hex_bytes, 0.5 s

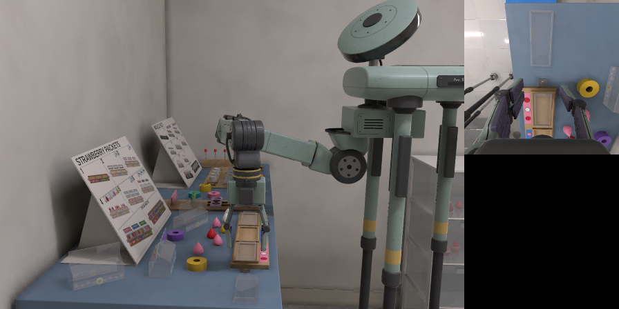R 36 366 981, 1 100 1, -100 1 6, 66. Base. Camera 447, 0 16 99, 100 -1 0

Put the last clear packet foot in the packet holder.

BEB7DD84F800800800744800800800
